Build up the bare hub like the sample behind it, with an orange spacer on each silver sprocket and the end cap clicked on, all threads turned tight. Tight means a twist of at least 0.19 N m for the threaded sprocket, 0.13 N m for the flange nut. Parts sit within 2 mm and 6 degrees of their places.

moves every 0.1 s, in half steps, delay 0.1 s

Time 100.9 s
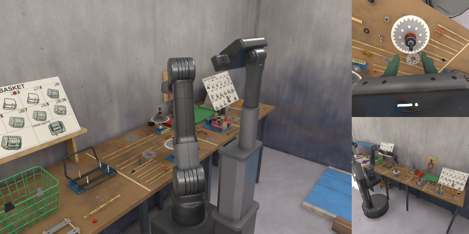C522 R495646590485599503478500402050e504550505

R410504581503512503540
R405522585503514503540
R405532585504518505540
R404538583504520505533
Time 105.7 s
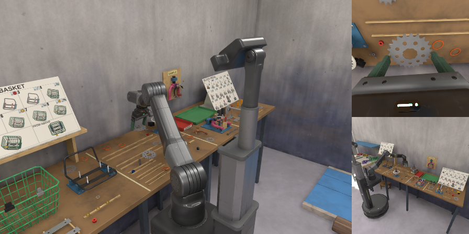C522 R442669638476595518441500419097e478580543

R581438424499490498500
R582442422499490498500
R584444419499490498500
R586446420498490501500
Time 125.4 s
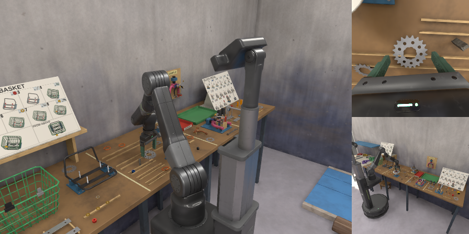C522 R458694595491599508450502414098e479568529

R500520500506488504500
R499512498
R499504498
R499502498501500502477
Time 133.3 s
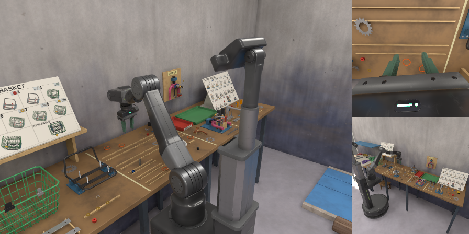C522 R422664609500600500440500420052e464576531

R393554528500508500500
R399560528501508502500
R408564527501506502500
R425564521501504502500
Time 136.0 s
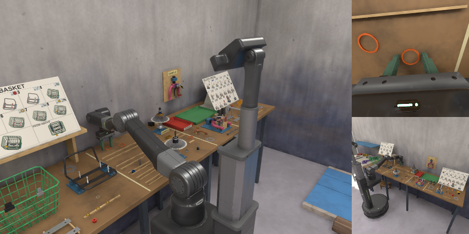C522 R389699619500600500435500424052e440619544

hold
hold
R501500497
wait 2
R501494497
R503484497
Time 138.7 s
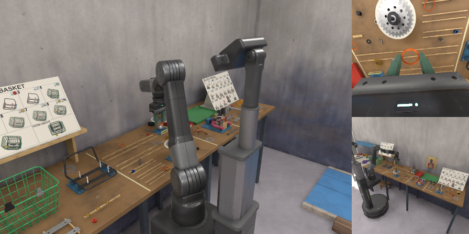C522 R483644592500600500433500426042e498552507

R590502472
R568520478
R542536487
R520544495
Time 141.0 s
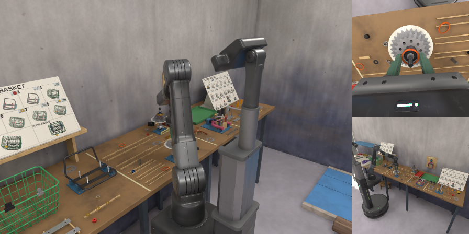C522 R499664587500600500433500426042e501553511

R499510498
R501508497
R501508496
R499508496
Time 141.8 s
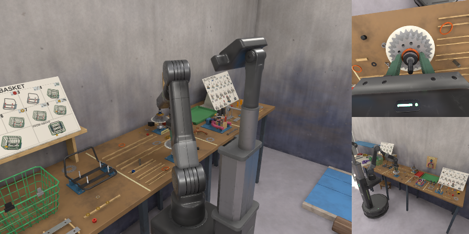C522 R499669587500600500433500426042e501554514

R499510498
R501510497
R501508497
R499506498
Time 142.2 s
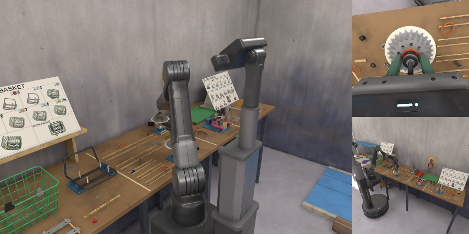C522 R499671587500600500433500426042e500554515

hold
hold
hold
R501498497502500499510
R501498497502500499509
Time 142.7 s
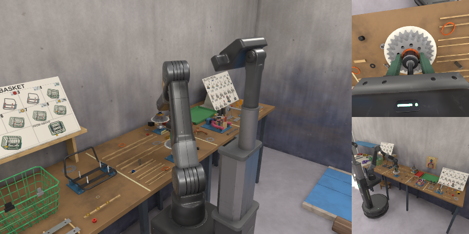C522 R499672587500600500433500426042e500554515

R499498498500500500500
hold
hold
hold
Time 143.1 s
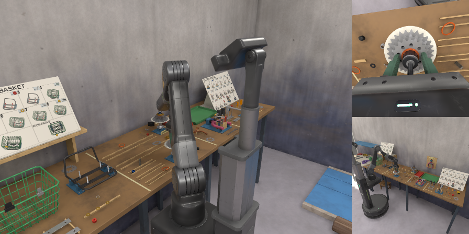C522 R499671587500600500433500426051e500555515

R501484497
R501458497
R501432497
R499414498
R495420498498504501500
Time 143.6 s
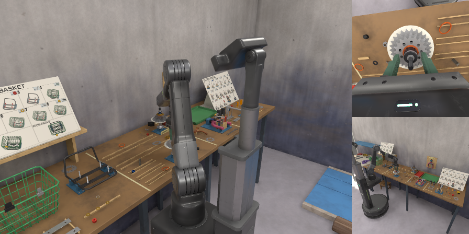C522 R499661587500600500433500426051e502551508

R486442503496512501500
R471476508489528506500
R455510512482548509500
R447530513475560507500
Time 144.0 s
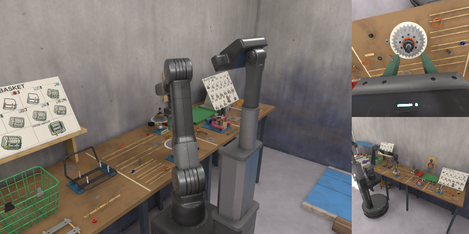C522 R494651589497600495422494438051e501552510

R444534509470566506500
R446532509472562504500
R448530508477548502500
R460520506485530501500
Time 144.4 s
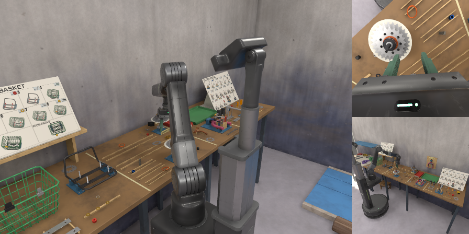C522 R482659592487597478403483482051e496559524

R481508500494514500500
hold
R501498497
hold
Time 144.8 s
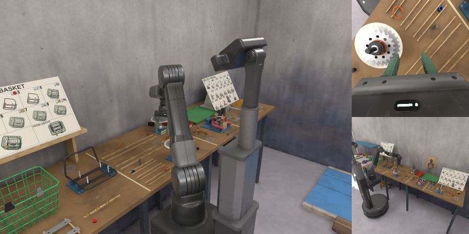C522 R479661592485596474402483492051e495561525

B500503500
B500510500
B500520500
B500531500
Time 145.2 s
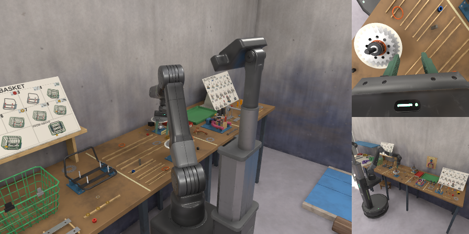C522 R477661591485595474402482492051e493561522

B501542501
B501550501
B500556501
B500561500
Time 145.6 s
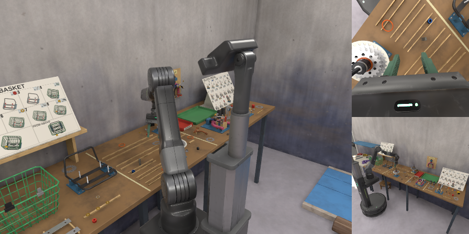C522 R464661576485596474402482492051e478560506

B501564500
B501566501
B500565501
B500563501
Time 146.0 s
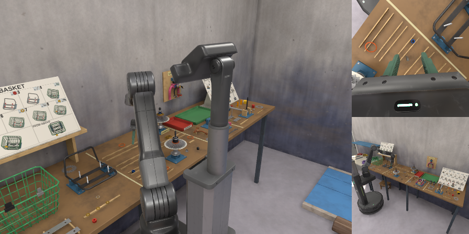C522 R445661554485596474402482491051e459561485

B501560501
B501554501
B500547500
B500538500
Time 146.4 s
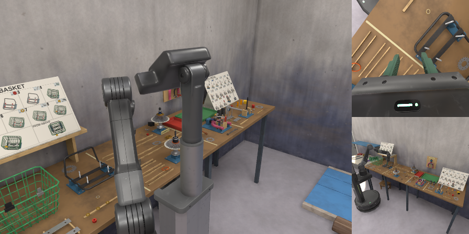C522 R427661535485596475402483491051e443561467

B500529500
B500518501
B500508500
hold
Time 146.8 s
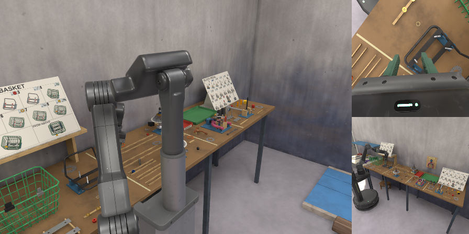C522 R420661526485596475402483491051e438561460

hold
R501498497
hold
hold
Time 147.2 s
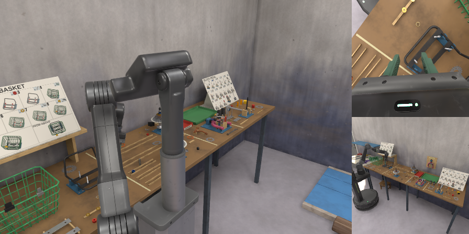C522 R421661527485596474402482491051e438561460

hold
R479506506501518502500
R458516513502538506494
R449520518501554510500
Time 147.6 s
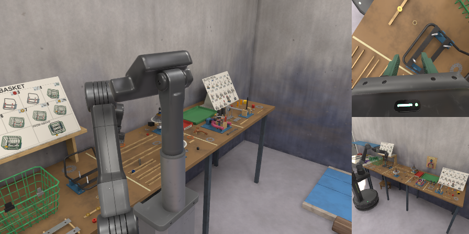C522 R416663528480595477402481505051e437561461

R449516518500566513500
R451514518497570514500
R453512517493570517500
R455510516488570521500
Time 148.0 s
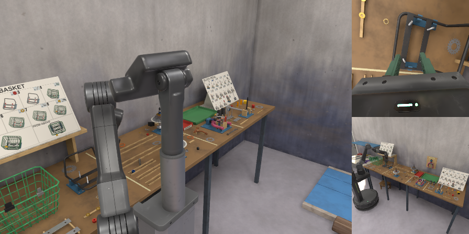C522 R405667533462592490420472553045e437561461

R459510515485568524500
R460510514483566525500
R459508515480564528500
R459510515477562530500
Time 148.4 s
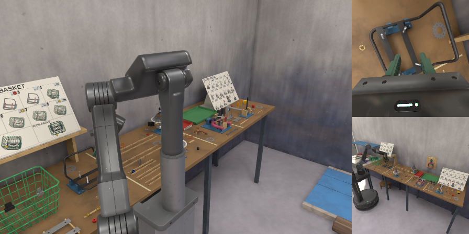C522 R396669537443582503462471588045e438562462

R459510515473560531500
R456512514470558534500
R454514514469554537500
R453516517469548537500
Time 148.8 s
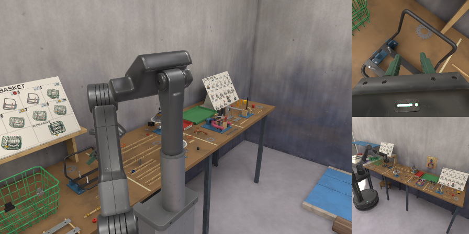C522 R386672541428568514510489599045e437565467

R451520518468542535500
R450524516476530523500
R452526513487516511500
R449530512493508505500
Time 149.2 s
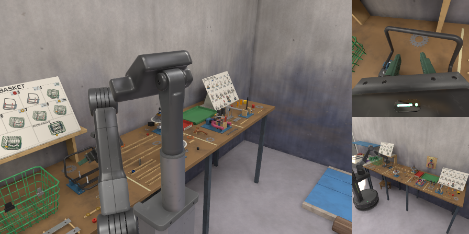C522 R375678545421557521533511594045e434571473

R447534513494506500500
R448536514493506498500
R448534514493506498500
R452532513493506498500
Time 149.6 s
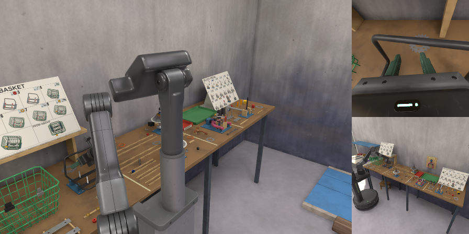C522 R363686548422559521537516591045e426578478

R457530511495506498500
R461526510495504498500
R465520510495504498500
R479510506
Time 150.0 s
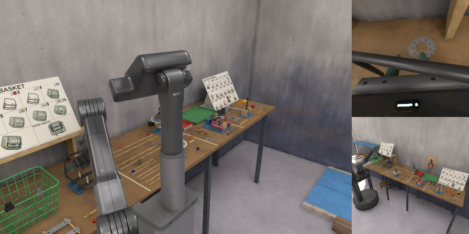C522 R354692551424561521540520589045e419584481

hold
hold
hold
hold
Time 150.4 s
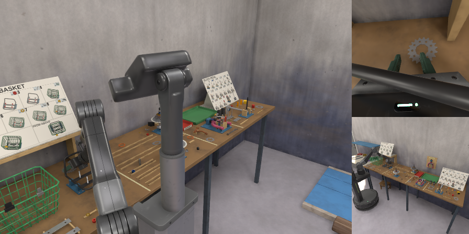C522 R354693552424561521541520589045e419584481

R501498497
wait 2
R501502497
R501506497
R501508497
R501508497
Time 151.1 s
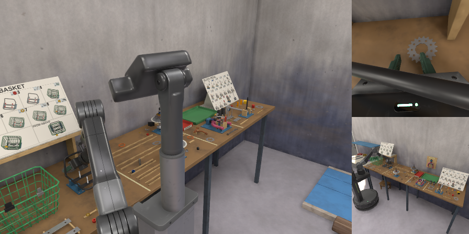C522 R354694551424561521541520589045e419585482

R501508497
R501506497
R499504498
R501504497
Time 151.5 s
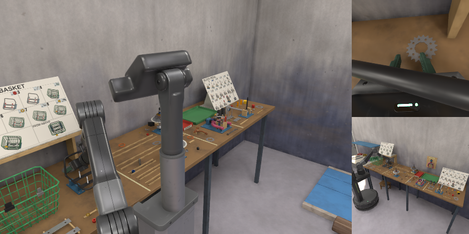C522 R354695552424561522541520589044e419586482

R504502494494504500500
R512502492487506500500
R518500491480508499500
R520500491475510494500
R517498489474510492500
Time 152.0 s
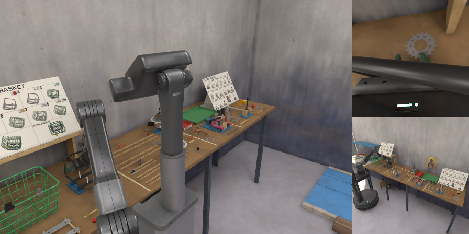C522 R356695551425563519545528585044e419585482

R517498489476508492500
R513490493
R504484501501500497500
R496486512519496500500
